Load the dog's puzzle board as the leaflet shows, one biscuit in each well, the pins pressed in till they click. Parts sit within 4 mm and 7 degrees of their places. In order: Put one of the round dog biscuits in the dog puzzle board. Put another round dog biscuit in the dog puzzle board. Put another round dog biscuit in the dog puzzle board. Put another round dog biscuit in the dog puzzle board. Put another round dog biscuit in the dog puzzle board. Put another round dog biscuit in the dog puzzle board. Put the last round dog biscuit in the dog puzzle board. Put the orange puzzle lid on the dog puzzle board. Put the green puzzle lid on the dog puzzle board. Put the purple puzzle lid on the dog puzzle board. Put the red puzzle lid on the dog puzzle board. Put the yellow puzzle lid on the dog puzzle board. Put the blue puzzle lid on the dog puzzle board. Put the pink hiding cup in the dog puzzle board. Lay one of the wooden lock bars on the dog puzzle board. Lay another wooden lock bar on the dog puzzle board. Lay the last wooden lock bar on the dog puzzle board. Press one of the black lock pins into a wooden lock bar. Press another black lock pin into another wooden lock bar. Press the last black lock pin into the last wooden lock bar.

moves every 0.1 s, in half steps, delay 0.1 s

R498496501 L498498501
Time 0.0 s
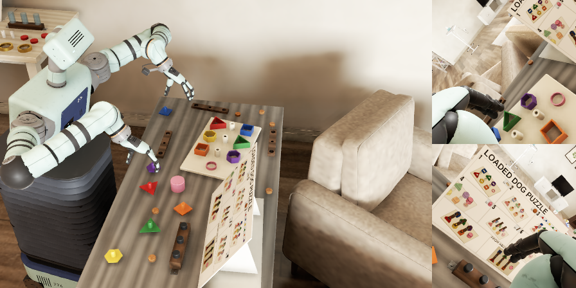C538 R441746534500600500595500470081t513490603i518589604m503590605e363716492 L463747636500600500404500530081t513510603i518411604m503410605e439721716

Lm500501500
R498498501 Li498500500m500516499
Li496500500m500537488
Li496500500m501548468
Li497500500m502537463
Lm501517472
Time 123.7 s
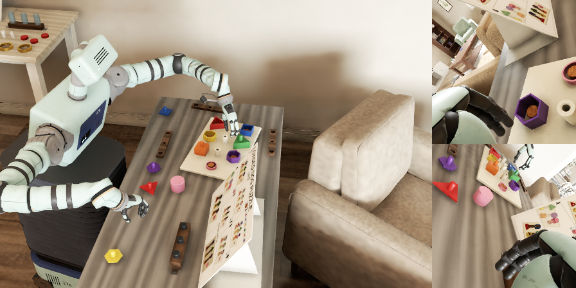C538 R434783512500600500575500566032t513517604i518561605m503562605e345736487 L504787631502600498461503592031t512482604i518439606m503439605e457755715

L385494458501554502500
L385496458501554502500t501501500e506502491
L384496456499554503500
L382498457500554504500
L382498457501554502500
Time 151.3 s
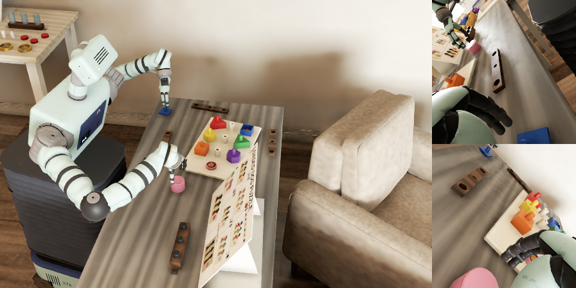C538 R463798579500600500536500593069t513499605i517580606m503580605e407762504 L441800703500600500481500598032t513483605i517438605m504438605e377788741

R497498499
hold
hold
hold
L500496500
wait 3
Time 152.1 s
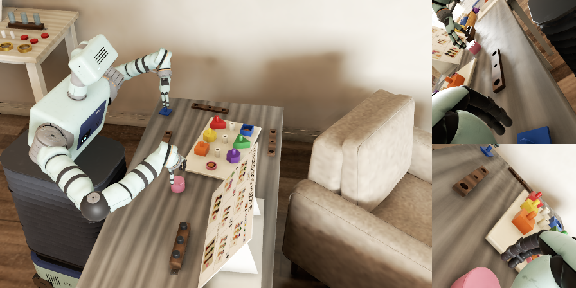C538 R463798579500600500536500593069t513499605i517580606m503580605e407762504 L442799703500600500481500598032t513483605i517438605m504438605e377788741

L497512499t500498500i500501500m500501500
L497526499t500493499i500504500m500502500
L497526499t500497500i500503500
L497522499502500499500t500497500
L499516498t500494499i500504499m500503499
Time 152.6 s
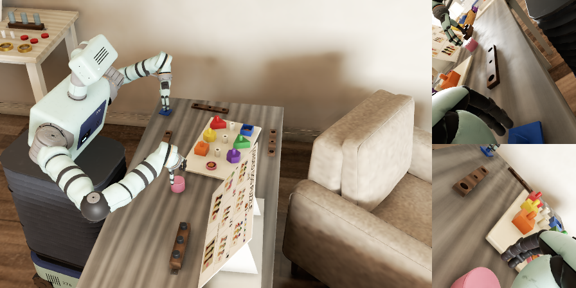C538 R463798579500600500536500593069t513499605i517580606m503580605e407762504 L442806704500600500481500598026t513479605i517441605m504440605e375792738

L499510498t500501500i500501500m500502500
Lt500502500
L497498499
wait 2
Lt500495500i500505500m500505500
hold
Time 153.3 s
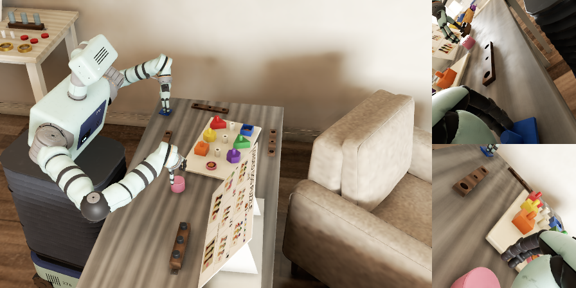C538 R463798579500600500536500593069t513499605i517580606m503580605e407762504 L442808704500600500481500598023t513479605i517443605m504443605e375794738

Lt500495500i500505500m500505500
Lt500495500i500506500m500505500
Lt500496500i500505500m500505500
Lt500496500i500506500m500505500
Lt500501500i500500499m500505500
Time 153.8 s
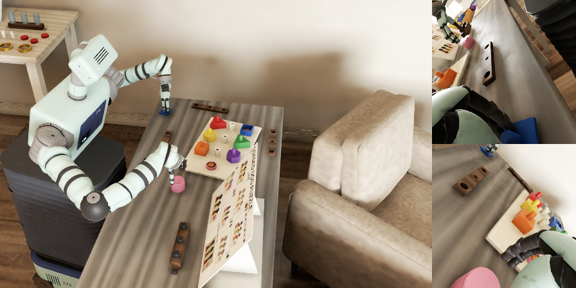C538 R463798579500600500536500593069t513499605i517580606m503580605e407762504 L442807704500600500481500598011t513474605i517449606m504450606e375794738

Lt500497499i500503499m500501499
Lt500492498i500505498m500501499
Lt501487497i500508498m500501499
L497488499t501490497i500506498m500502499e508500502
L499474498e512490509
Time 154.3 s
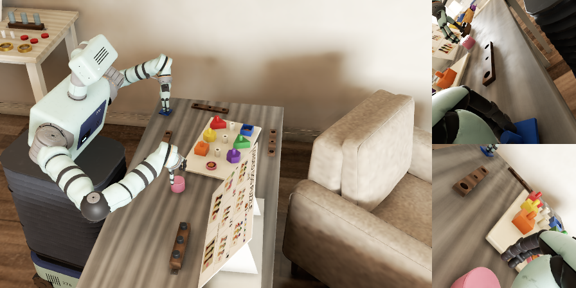C538 R463798579500600500536500593069t513499605i517580606m503580605e407762504 L442807704500600500481500598009t513472605i518450606m503451605e375794738

L507454496i499507498e524470523
L514436492e538456531
L535430481m500503499e565452530
L566434469t501490497i499508497m500504498e597454525
L587450458t501489497
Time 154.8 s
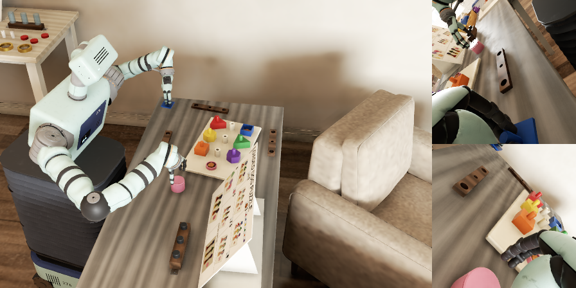C538 R463798579500600500536500593069t513499605i517580606m503580605e407761504 L451791699500600501481499598008t513472604i517452605m503450606e390782745

L597472452500500500500
L602486452i500505499m501505498
L603492451e608478478
L602494449e605484468
L602496449e600484460
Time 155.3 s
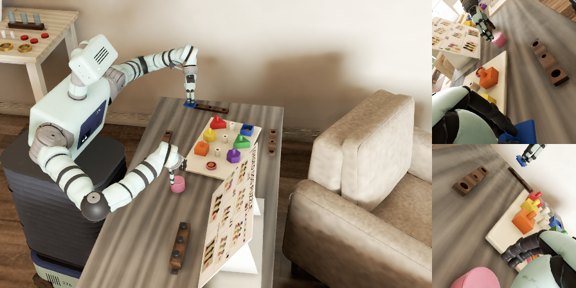C538 R463798579500600500536500593069t513499605i517580606m503580605e407762504 L479788686498600501482499598007t514471604i518453605m503450606e420773742

L603496451e597484452
L603496451e597494440
L605498449e594506428
L604496448e591508416
L604498448t499490497m500506497
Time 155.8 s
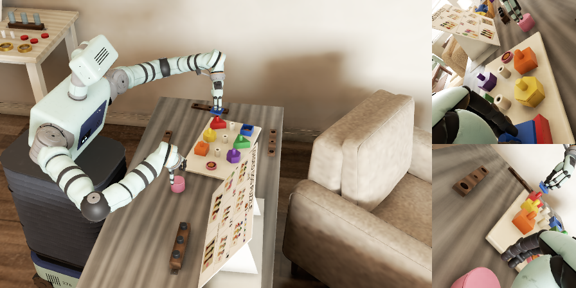C538 R463798579500600500536500593069t513499605i517580606m503580605e407761504 L506788675498600501481499598007t514471604i518453605m504450606e446770725

L603502446
L592508451500500496500
L574516459
L548520471
L521518485
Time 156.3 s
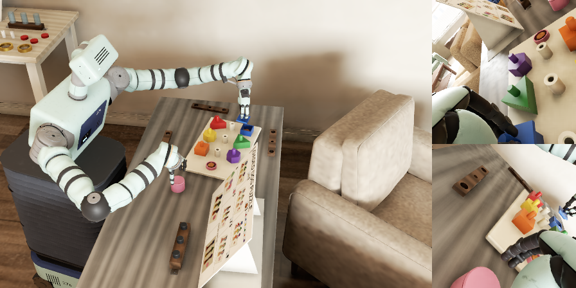C538 R463798579500600500536500593069t513499605i517580606m503580605e407761504 L532792662498600500481500598007t513471604i518454605m503450605e463768702

L506512494
L500506496t499491497i500503498
Lt499493498i500502499
hold
hold
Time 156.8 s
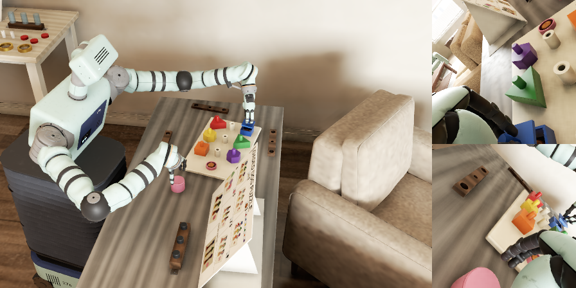C538 R463798579500600500536500593069t513499605i517580606m503580605e407761504 L533794662500600500481500598007t513472604i518453605m503450605e463769700

R497512499t500502500i500499500 L493502500498498497500
R497528499t500504500i500498500m500498500 L490508499497498495500
R498530501t500501500i500499500 L493512500498498497500
R498524501t500501500m500499500 L494512499498498497500
R497518499t500505500i500497500m500497500 L494512499
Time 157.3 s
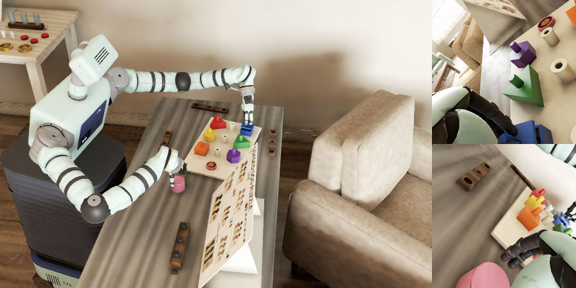C538 R463804579500600500536500593065t513501605i517578606m503578605e406765504 L532796662502600499480502598007t513472605i518453605m503450605e461773703

R497512499t500499500i500501500m500499500 L496508500500500500500
R497504499t500504500i500498500m500498500 L497504499
Rt500499500m500500501 L497500499
Ri501499500m500500501
Rm500501500
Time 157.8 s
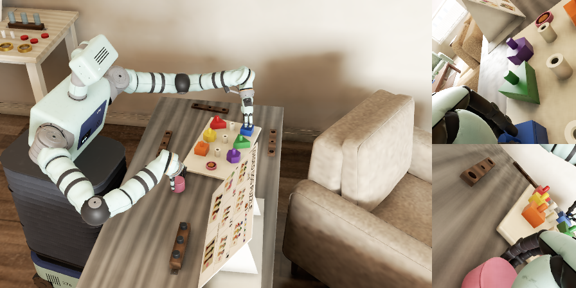C538 R463806579500600500536500593062t513503605i518577606m503577605e406767505 L532799661503600498480502598007t513472605i518453605m503450605e461773703

L497498499
hold
Rt500501500i500499500m500497500 Lt499494498i500502499m501504498
Rt500503500i500497500m500495500 Lt500498500i500501500m500501500
Rm500495500 Lt500501500i500499500m500499500
Rt500503500i500496500m500495500 Lt500501500i500498500m500499500
Rt500503500i500496500m500495500 Lt500502500i500498500m500498500
Rt500503500i500496500m500495500 Lt500502500i500497500m500497500
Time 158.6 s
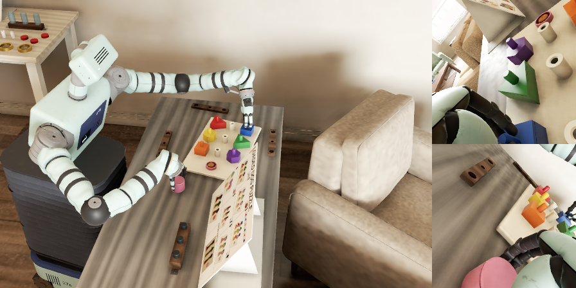C538 R463806579500600500536500593053t513506605i518572606m503570605e406767505 L532799661503600498480502598011t513474605i518452605m503448605e461774703

Rt500503500i500496500m500495500 Lt500506500i500493500m500494500
Rt500503500i500496500m500495500 Lt500510500i500487500m500490500
Rt500498500i500496500m500501500 Lt500514500i500483500m500486500
Ri500495500m500501500 Li500486500m500488500
Rt500504500i500498500m500498500
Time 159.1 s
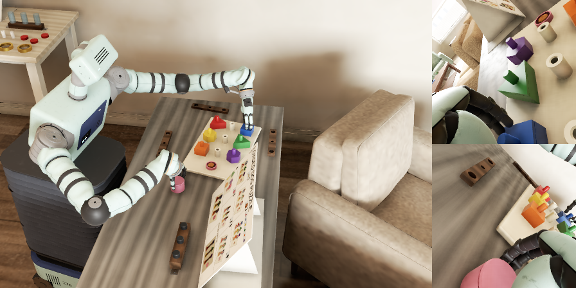C538 R463806579500600500536500593050t513505605i518567606m503568606e406767505 L532799661503600498480502598039t513487605i518435605m503434606e460774703

Rt500512499i499496499m500495499
Rt501517499i499494499m500494499
Rt501515499
R497494499t501515499i500491499m500493499 L497494499
R498480501 L499480498
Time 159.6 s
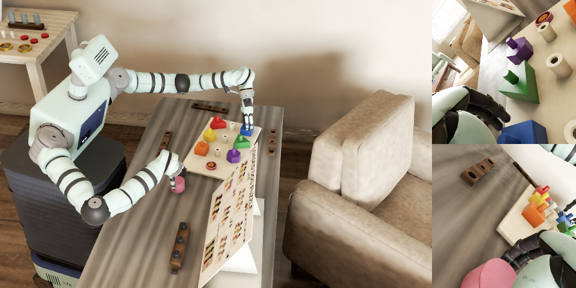C538 R463806579500600500536500593046t513508605i518567605m503567606e406766504 L532798661503600498480502598045t513489605i518432605m503431606e461773703

R502464503 L502466496500498500500
R515450512500498500500 L513468490500484500500
R532442525 L526478484500466500500
R557450547 L539486479500454500500
R578466565500498500500 L545490474501446502500
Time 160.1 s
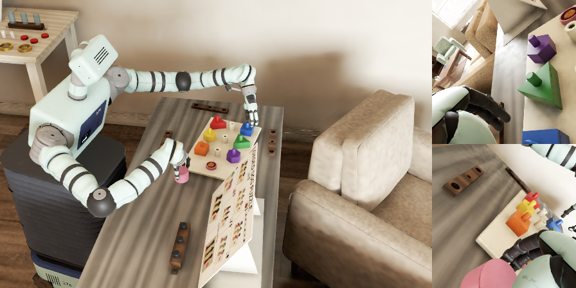C538 R473793587499600500535500594046t514508605i518567605m503566606e414760511 L540793658502600499454501589045t513489605i518432605m503431606e463770700

R587484573 L549494472501442502500
R587496573501498497500t499515498 L549496470502442499500
R572504564 L548498471502442499500
R553510547 L546504472499440498500
R531514528 L543514474499440498500
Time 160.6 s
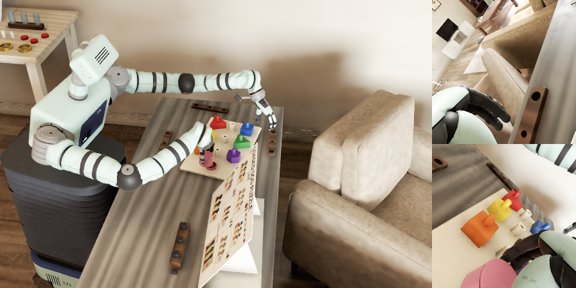C538 R493794604499600500533500594046t513508605i518567605m503566606e429758537 L554794650500600500414500550045t513489605i518432605m503431606e467766690

R515514512 L536524475502444499500
R504510502 L523528481502452499500
L512526488501462497500
L502522496501474497500
L497514499500484500500
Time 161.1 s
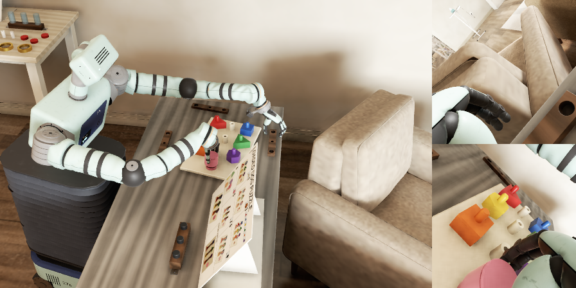C538 R495797605500600500534500594046t513508604i518567605m503566606e430760540 L560801647500600500402500518045t513489605i518432605m503431606e469767681

R497496499 L494506499
R497496499
hold
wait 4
L493494500
hold
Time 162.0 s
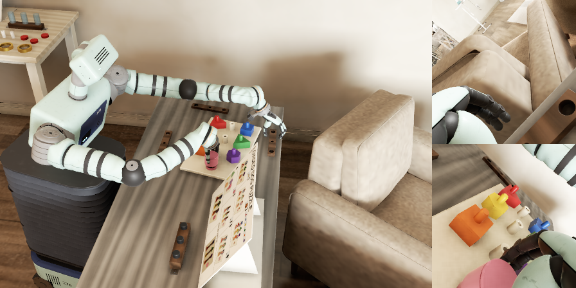C538 R495796605500600500534500594046t513508604i518567605m503566606e430760540 L559803647499600500401499515045t513489605i518432605m503431606e469767681

hold
hold
R497506499499500498500 L496512498t500498500i500501500m500501500
R496516500498500497500 L496528498501498497500t500493499i500504500m500502499
R496520500 L496530500t499497500i500502500m500503500
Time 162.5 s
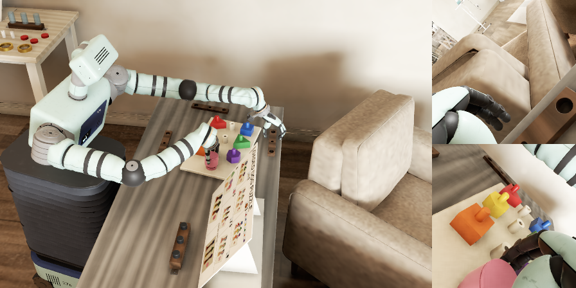C538 R495799605501600499534500594046t513508604i518567605m503566606e430761540 L559807647500600500401500514040t513486604i518434605m503432605e468769681

R498518501 L494524499t500497500i500502500m500502500
R497514499 L494518499t500493499i500505500m500503500
R494508499 L496510500t500501500i500501500m500501500
hold
Rt501515499
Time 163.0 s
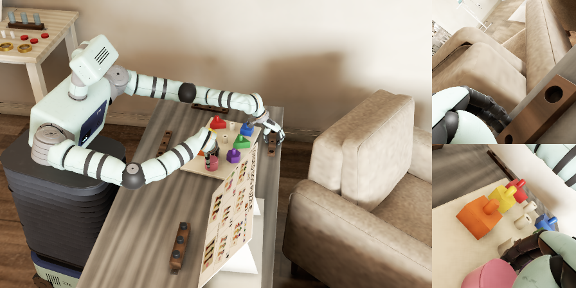C538 R495802605501600499534500594046t513508604i518567605m503566606e429763540 L559811647501600500401501514036t513484604i518436605m503435605e468771680

Lt500503500
Lt500503500
Rt501511499i499494499m501495498 Lt500498500i500503500m500503500
R497498499t500504500i500498500m500498500 Lt500496500i500505500m500505500
Rt500499500i500501500m500501500 Lt500495500
Ri500502500m500502500 Lt500495500i500505500m500505500
